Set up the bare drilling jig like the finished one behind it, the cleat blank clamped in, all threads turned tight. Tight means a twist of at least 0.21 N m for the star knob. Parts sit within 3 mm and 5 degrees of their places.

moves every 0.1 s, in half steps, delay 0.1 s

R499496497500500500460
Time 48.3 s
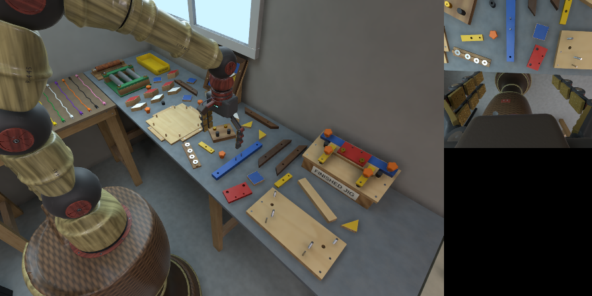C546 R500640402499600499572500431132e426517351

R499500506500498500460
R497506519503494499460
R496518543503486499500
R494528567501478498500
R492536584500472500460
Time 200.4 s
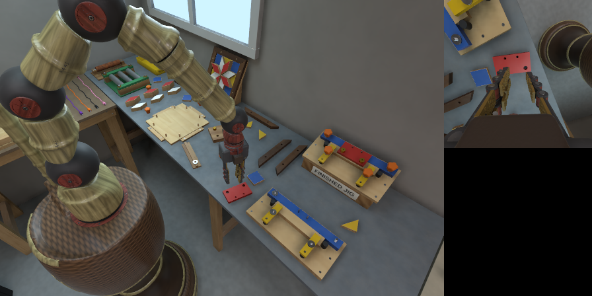C546 R509677386501600500405501468034e441529370

R422496576501494503500
R422496576501494503500
R422498576502494501500
R421498574
R421498574504496502500
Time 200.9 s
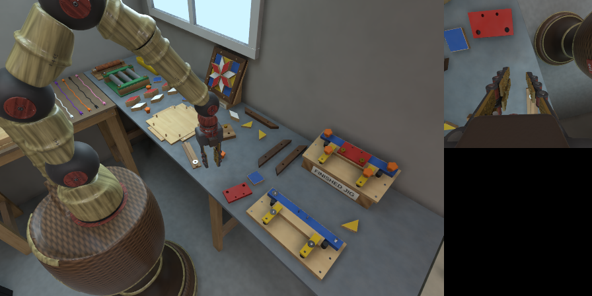C546 R486677409501600499407501463034e430526377

R426506572
R434516565
R450530548501498503500
R467538532
R484536517
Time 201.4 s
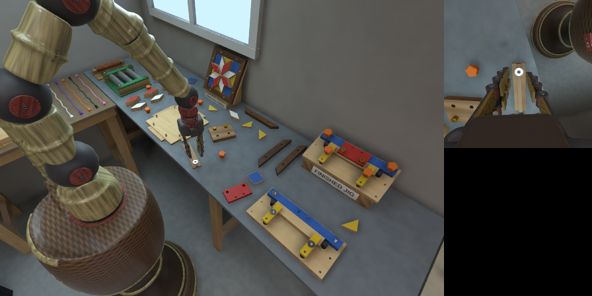C546 R469682425501600499408500460034e424526384

R495526504
R499512497
hold
hold
hold
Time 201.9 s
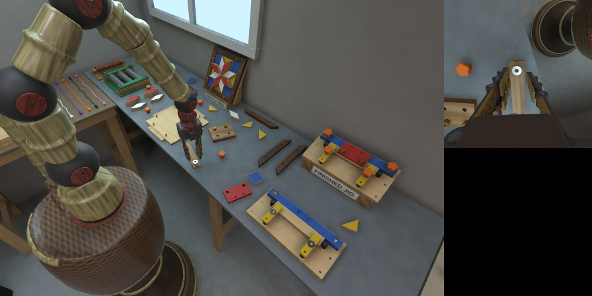C546 R468687426500600500408500460034e427529389

hold
hold
R502498496
hold
R502498496
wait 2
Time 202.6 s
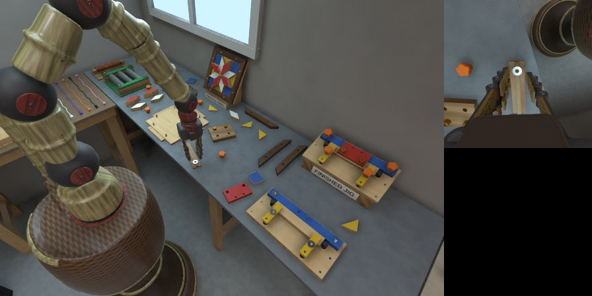C546 R468687426500600500408500460034e427529388

hold
R499508497
R502518496
R503528495
R503530495
R500524496
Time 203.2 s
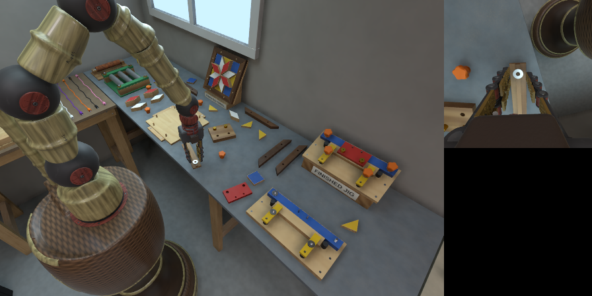C546 R469692426500600500408500460034e430531390

R500514496
hold
R499500497
hold
R498498499501500498481
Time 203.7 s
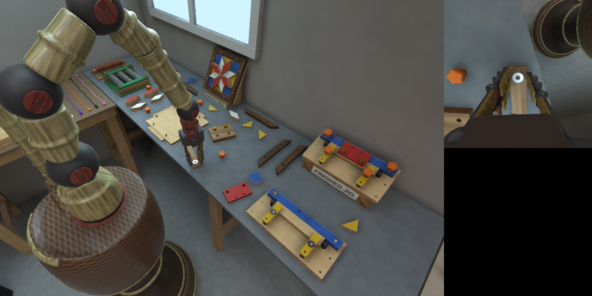C546 R469695426500600500408500460034e432534392

hold
R499498497
hold
hold
hold
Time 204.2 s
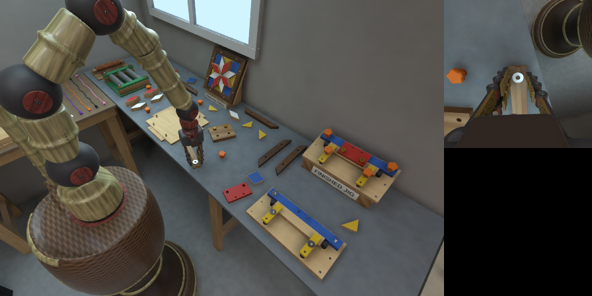C546 R469695426501600500408501460030e432534392

hold
hold
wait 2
R499496497500500500490
hold
hold
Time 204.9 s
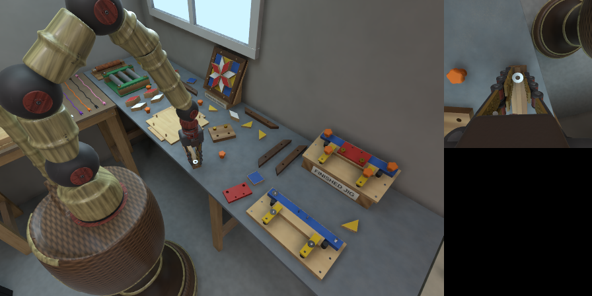C546 R469695426501600500408501461022e432534392

hold
R501498498
hold
hold
hold
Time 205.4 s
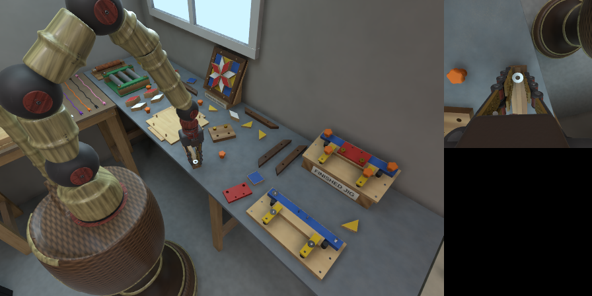C546 R469695426501600500408500460021e432534392

R499482497
R499462497
R505440494502498501500
R515430485
R536434469499494502500
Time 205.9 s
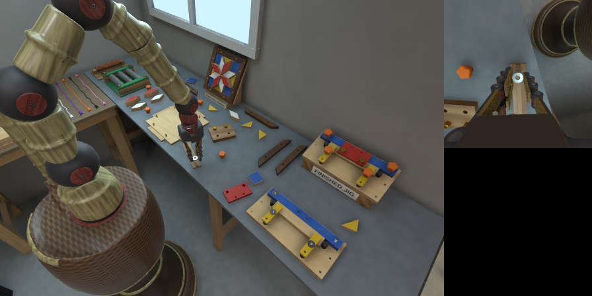C546 R470687425501600501408501460021e428530388

R557450456497490501500
R575470442498486499500
R585486432498484499500
R590494428498480499500
R590498428498476499500
